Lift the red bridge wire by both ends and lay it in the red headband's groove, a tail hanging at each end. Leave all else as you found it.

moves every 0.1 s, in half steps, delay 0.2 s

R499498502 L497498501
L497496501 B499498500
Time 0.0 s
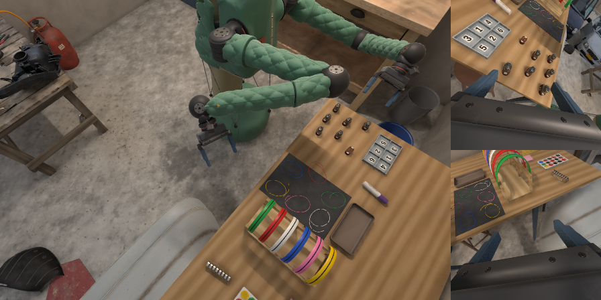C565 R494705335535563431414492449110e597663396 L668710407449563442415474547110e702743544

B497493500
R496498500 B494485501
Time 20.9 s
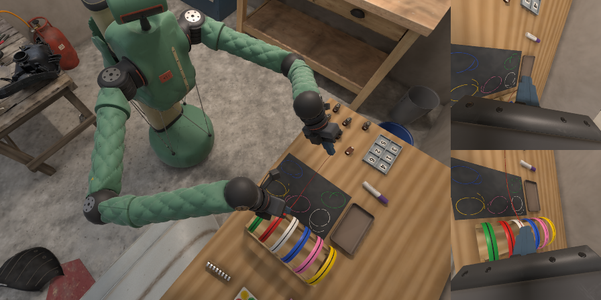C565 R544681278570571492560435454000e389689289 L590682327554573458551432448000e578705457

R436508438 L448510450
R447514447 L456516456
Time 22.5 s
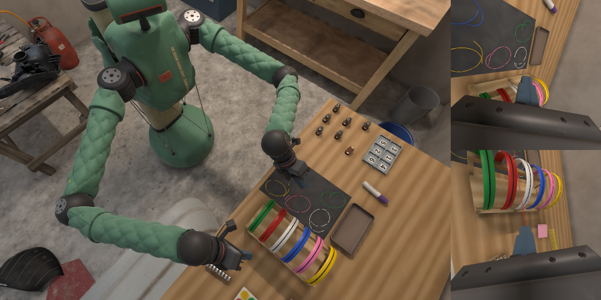C565 R516694248570571491560435454000e363696289 L566695303554573457551432448000e567704438

R499514502 L501516503
R499516502 L501516503
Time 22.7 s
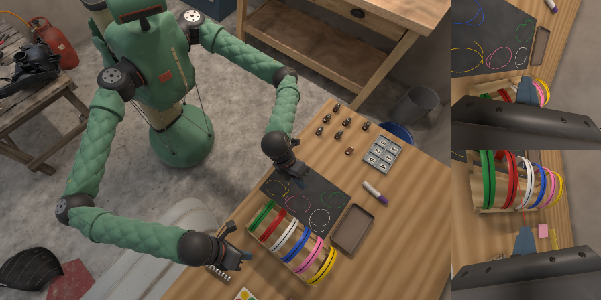C565 R516696247570571491560435454000e363696289 L566697303553573457551432448000e567705439

R498516504 L499516502
R498514504502500501500 L499516502499500502500
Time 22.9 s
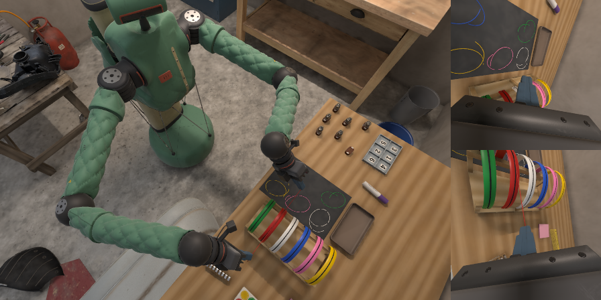C565 R516698247570571491560435454000e363697289 L566699303553573457551432448000e567706439

R500516504506498501500 L499520502498500505500
R503518503510498498500 L499522502494502508500
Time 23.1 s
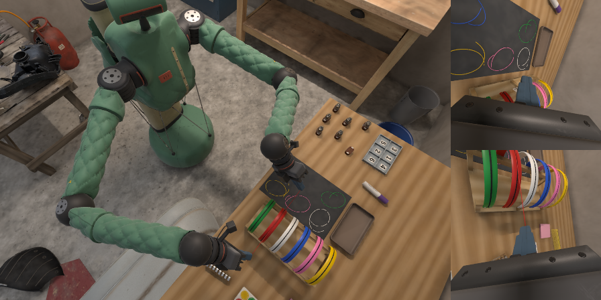C565 R516700247570571491560435454000e362698290 L566700303553573457551432448000e567708439

R502520505514496498500 L497524501493502510500
R502522505516496499500 L496524500492502512500
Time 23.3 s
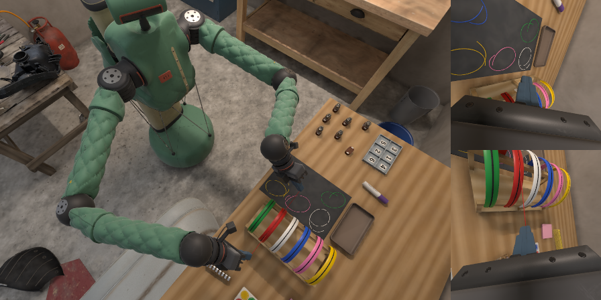C565 R516702248570571493561436453000e362699290 L566703302552574457553432448000e567709440

R504524506519496498500 L495526498493504515500
R505524509519496498500 L494528495493504516500
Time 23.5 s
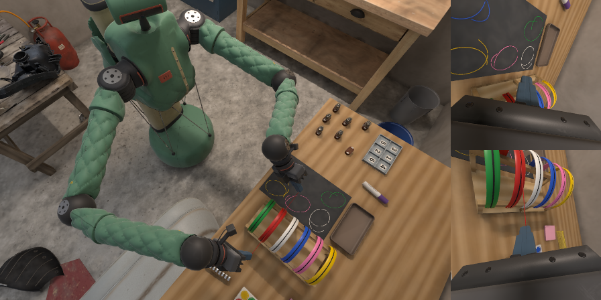C565 R516705248571571497561438450000e362700290 L566706302549574454555433449000e568713441

R507526510521494497500 L492530494491504516500
R508528510525494498500 L491532491490504517500
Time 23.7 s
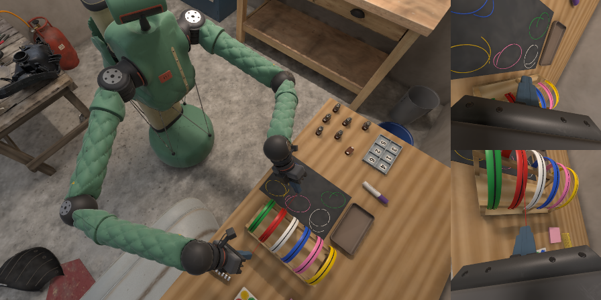C565 R517708248571570503561441447000e363702290 L565709302544576452557435450000e567716442

R511526514528494497500 L490532489488504521500
R512528517529492498500 L486530487487506523500
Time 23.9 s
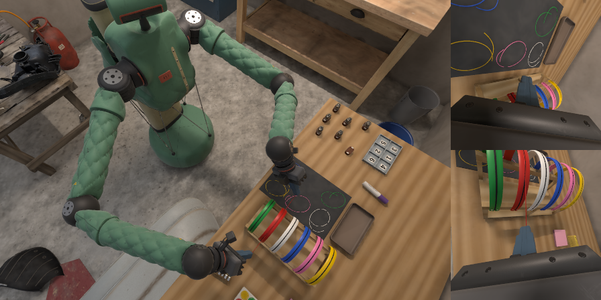C565 R517711249572569510561444444000e364705290 L564713301539577449561437452000e567720442

R512526517530492496500 L482530485487506523500
R513522519531492494500 L483526484487506525500
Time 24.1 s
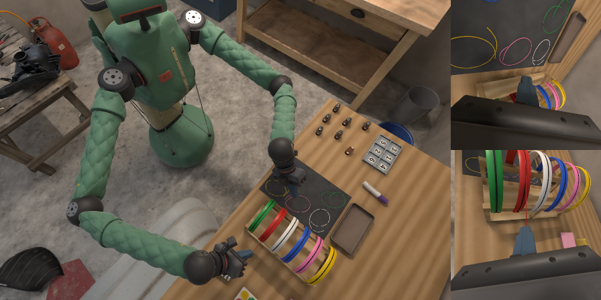C565 R518714250572567519562450440000e366707290 L563716299533577445565440453000e566725443

R515520520533492495500 L482524483486506526500
R516518518532492497500 L483520484487506525500
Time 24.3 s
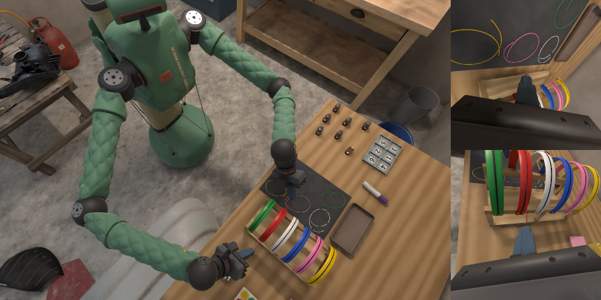C565 R520717252572563529563456436000e369710290 L562720297524577441569443454000e565730443

R517516521532492497500e548530505 L484516482487506525500
R515510520530494496500e544526505 L483514484487506523500
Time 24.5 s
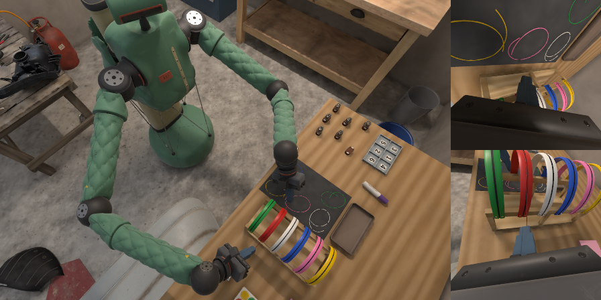C565 R522720254573557538564463433000e372714290 L559723295515576437573448455000e563734444

R510506516519496498500 L484508486492504514500
R508502510 L491502491
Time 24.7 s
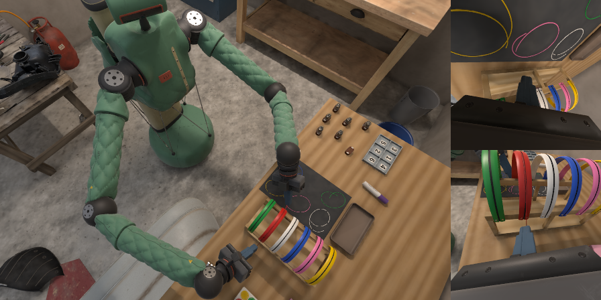C565 R523722255572551547566470431000e375717291 L558725293507574433577453456000e561739444

L495498498
R500498504499500502500 L499498502500500500500
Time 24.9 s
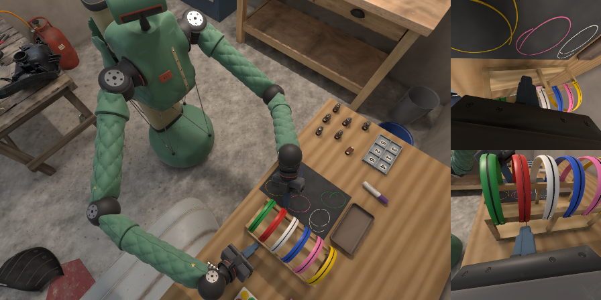C565 R525723257572546552567475430000e377718291 L557726292502572431579456456000e560741443

hold
hold
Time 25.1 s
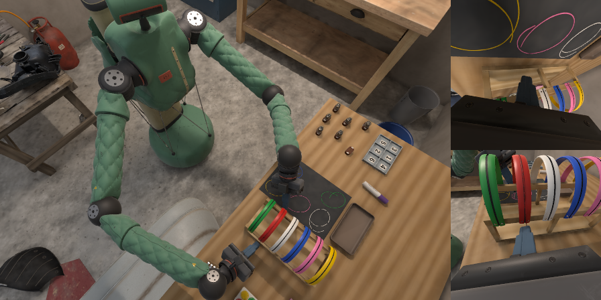C565 R525723257572546553567475430000e377719291 L556727291501572431579456456000e559741443

hold
hold
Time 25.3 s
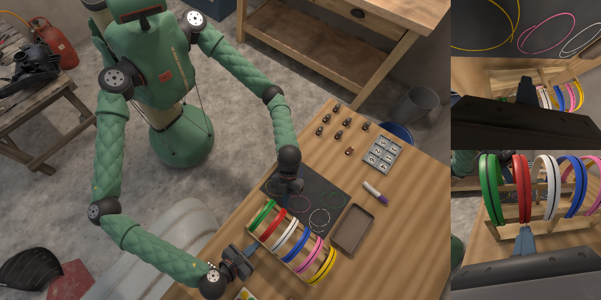C565 R525723258571546553567476430000e378719291 L556727291501572430579457456000e559741443

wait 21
R501496503 L499494502
R501494503500500500520 L499494502500500500520
L499494502
R498494504
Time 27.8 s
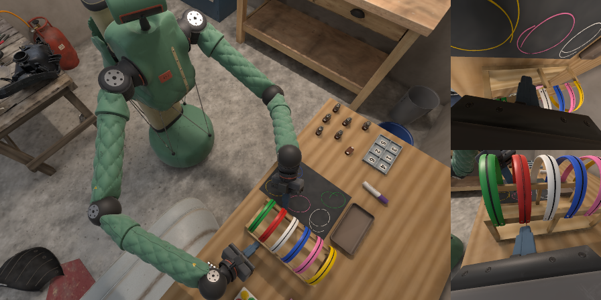C565 R525723257571546553567476430000e378719291 L556727291501572430579456456000e559741443

L498494504
hold
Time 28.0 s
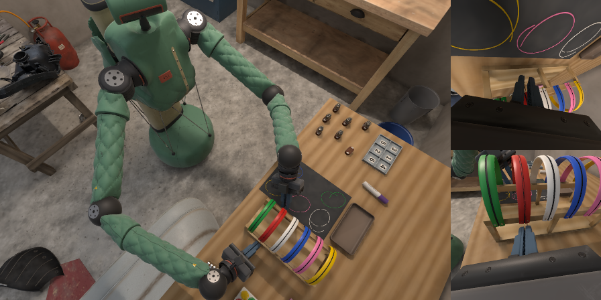C565 R526723257572545553567476430013e378719291 L556727291501572431579457456019e559741443

R493492497 L501492512
R483490488498500499510 L506488520500500500510
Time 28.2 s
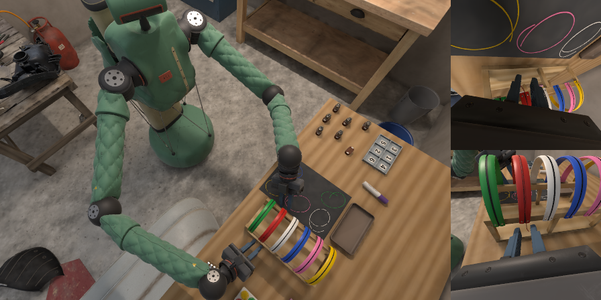C565 R525723257571546553567476430020e378719291 L556726291501572431579457456020e560741443

R476482480496500500500 L510480527501500498500
R471476476492502503522 L513472530502498495520
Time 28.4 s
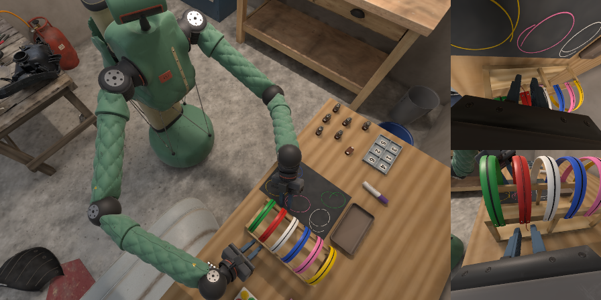C565 R525723257571546553567476430020e377718291 L556726291501572431579456456020e560741443

R472462474483504503500 L519458531506496487500
R474450475472506503525 L525450531510496483524
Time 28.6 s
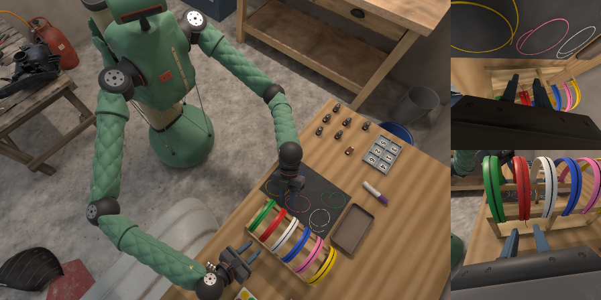C565 R522722255571546552567475430030e376718291 L557724294502572431579456456030e561741445

R476438476466508502500 L527440532513496477500
R478438477465508504526 L530436531514494474528
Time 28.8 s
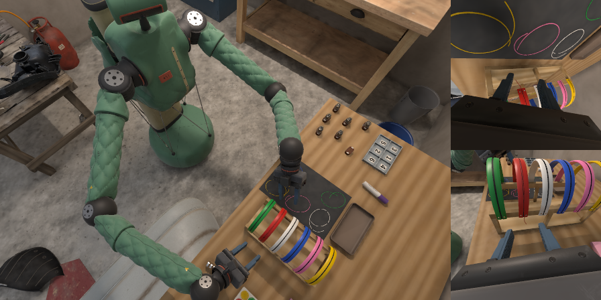C565 R519719252572550549567472431052e374715291 L559721297506573432577454456050e563738446

R481438478465508504500 L530436527515492472500
R481440478465510504513 L530440527514492474515
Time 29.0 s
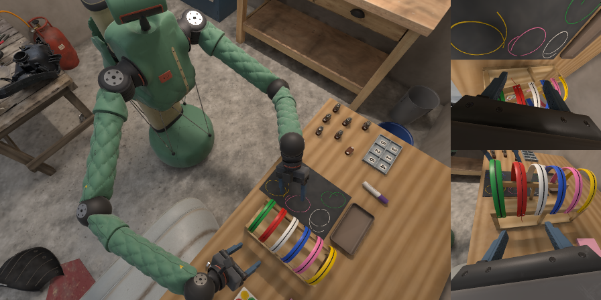C565 R517712249572556540565464433076e371710290 L562715300513576436574449455074e566732446

R485452484474508504500 L523454522512496479500
R489464491481504502500 L518464517508496486500
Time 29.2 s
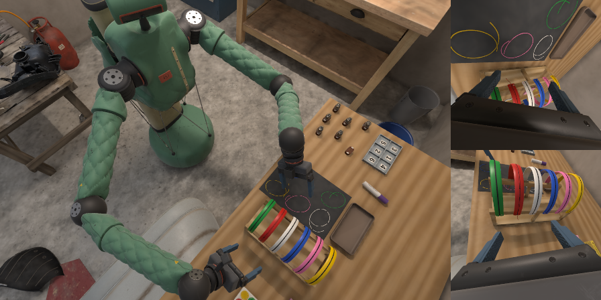C565 R515706246572562530564457436099e368706290 L565708303523577440569444455099e568724446

R495482496490502502500 L509482509503498493500
hold
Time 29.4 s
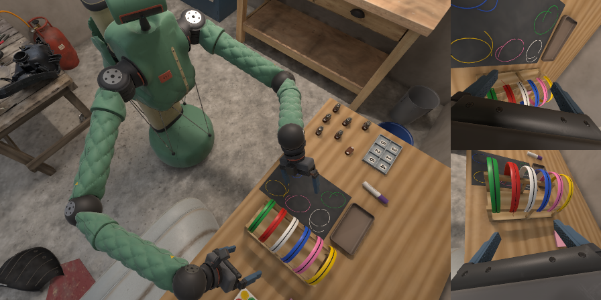C565 R513701244572566521562451439110e366702289 L568703305530577444565441453110e570719446

hold
hold
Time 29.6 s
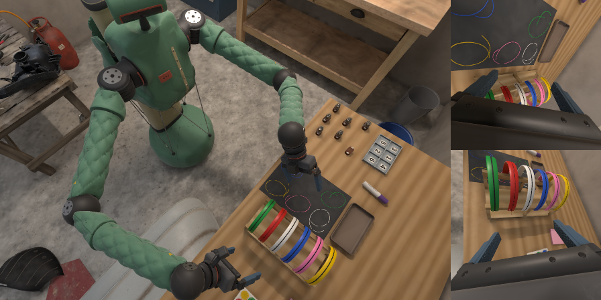C565 R512699243572567518562449440110e366701289 L569701306533577446564439453110e570717446

R498494504
hold
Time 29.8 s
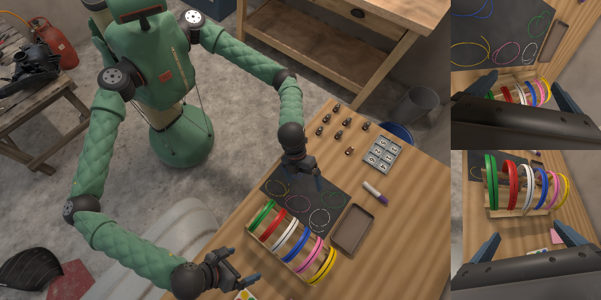C565 R512699243572567518562449440110e366701289 L569701306533577446564439453110e570717446

L498496504
hold
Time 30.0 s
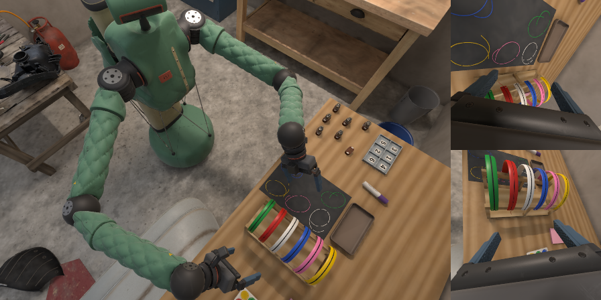C565 R512699243572567518562449440110e366701289 L569701306533577446564439453110e570717446

hold
hold
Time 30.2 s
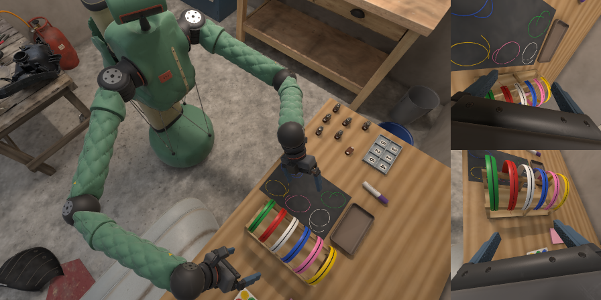C565 R512699243572567518562449440110e366701289 L569701306533577446564439453110e570717446

hold
hold
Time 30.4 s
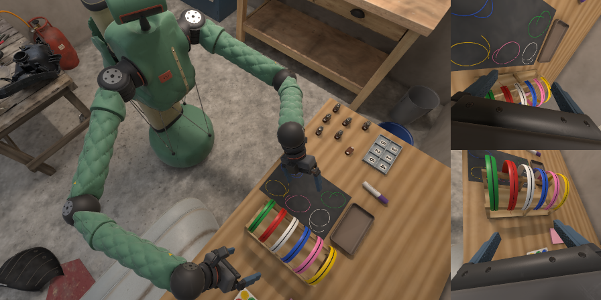C565 R512699243572567518562449440110e366701289 L569701306533577446564439453110e570717446

hold
hold
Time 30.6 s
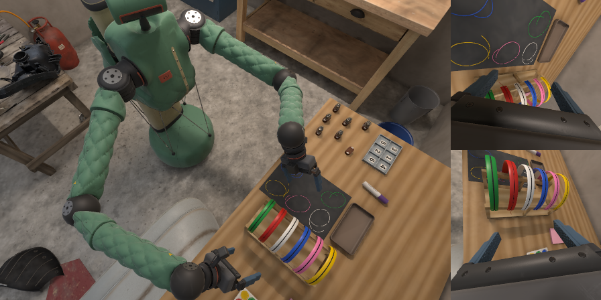C565 R512699243572567518562449440110e366701289 L569701306533577446564439453110e570717446

done
